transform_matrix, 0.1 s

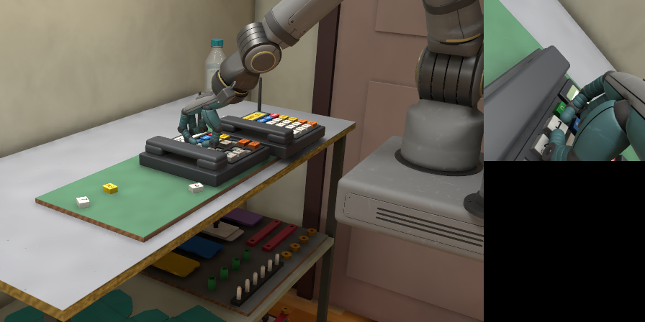R 429 209 750, 0 0 -100, 100 -2 0, 5, tips 15 26 91, 15 49 92, 5 38 53. Base. Camera -121 992 1094, 47 -80 -36, -85 -52 4
matrix: 0.016 1.000 -0.001 0.429 1.000 -0.016 -0.002 0.209 -0.002 -0.001 -1.000 0.750; gripper: 0.005; thumb: 0.015 0.026 0.091; index: 0.015 0.049 0.092; middle: 0.005 0.038 0.053
base: 0.000 0.000 0.000

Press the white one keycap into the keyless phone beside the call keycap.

matrix: 0.016 1.000 -0.002 0.428 1.000 -0.016 -0.002 0.210 -0.002 -0.002 -1.000 0.754; gripper: 0.007; thumb: 0.015 0.025 0.091; index: 0.015 0.052 0.092; middle: 0.005 0.038 0.052
